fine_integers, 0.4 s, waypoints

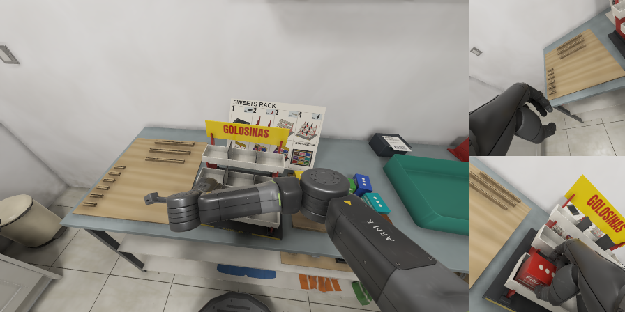R 404 134 106, 19 -2 -98, 98 -11 19, 28, tips 15 16 124, 15 74 125, 6 45 63, -10 43 56, -22 42 51. L 167 480 291, 0 0 -100, -96 -29 0, 18, tips 13 -29 124, 21 -62 125, 4 -62 125, -10 -40 66, -22 -39 60. Base. Camera 85 11 612, 73 7 -68, 9 -100 0
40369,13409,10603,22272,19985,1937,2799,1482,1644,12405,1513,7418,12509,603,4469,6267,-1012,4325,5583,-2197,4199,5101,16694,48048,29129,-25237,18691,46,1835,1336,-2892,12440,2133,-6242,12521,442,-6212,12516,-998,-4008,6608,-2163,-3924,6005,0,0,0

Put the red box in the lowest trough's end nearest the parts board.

40393,13383,10432,22269,19984,1957,1543,1427,1576,12404,1510,7421,12510,603,4471,6259,-1022,4350,5557,-2158,4203,5116,16688,48070,29104,-25232,18686,47,1832,1402,-2888,12454,2135,-6237,12523,467,-6248,12518,-982,-4016,6656,-2140,-3933,6010,0,-8,1
